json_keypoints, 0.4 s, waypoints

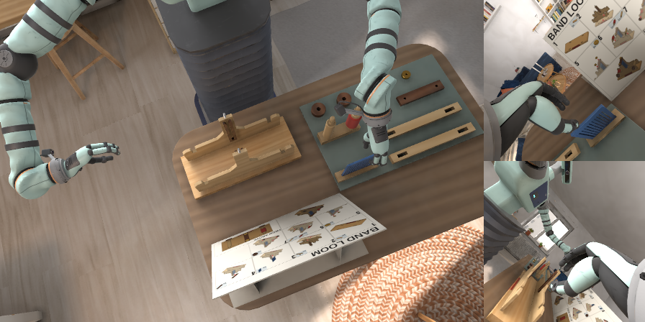R 380 -410 252, -1 71 -70, 0 70 71, 30, tips 12 18 104, 18 61 105, 3 61 105. L 622 218 189, -1 -1 -100, -100 3 1, 30, tips 13 -18 105, 18 -61 105, 4 -60 105. Base. Camera 822 -115 1117, -32 2 -95, 36 93 -10
{"right": {"points": [381.1, -495.2, 336.2, 380.4, -427.7, 233.9, 380.4, -392.3, 269.5], "thumb": [12.4, 17.9, 104.2], "index": [17.8, 60.9, 105.0], "middle": [3.5, 60.6, 105.0]}, "left": {"points": [623.2, 218.8, 309.0, 597.2, 218.5, 189.3, 646.8, 217.1, 188.8], "thumb": [12.5, -18.4, 104.6], "index": [17.7, -61.0, 105.1], "middle": [3.6, -60.3, 105.1]}, "base": [0.0, 0.0, 0.000]}

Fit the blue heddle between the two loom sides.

{"right": {"points": [381.1, -495.4, 336.1, 380.4, -428.0, 233.7, 380.4, -392.5, 269.5], "thumb": [13.0, 17.8, 103.9], "index": [17.8, 61.0, 105.0], "middle": [3.5, 61.1, 105.2]}, "left": {"points": [622.9, 218.3, 293.4, 597.9, 219.4, 173.4, 647.6, 218.8, 173.3], "thumb": [12.6, -18.1, 104.7], "index": [17.7, -61.5, 105.3], "middle": [3.6, -60.4, 105.1]}, "base": [0.0, -0.2, 0.000]}
